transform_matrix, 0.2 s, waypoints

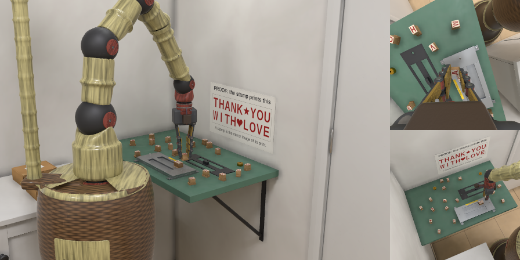R 432 -246 88, -1 -1 -100, -35 94 0, 21. Camera -1448 -416 723, 96 7 -28, 7 -100 1
matrix: -0.936 -0.352 -0.012 0.432 -0.352 0.936 -0.009 -0.246 0.014 -0.005 -1.000 0.088; gripper: 0.021

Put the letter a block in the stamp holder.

matrix: -0.828 -0.561 -0.004 0.467 -0.561 0.828 -0.001 -0.214 0.004 0.001 -1.000 0.086; gripper: 0.010
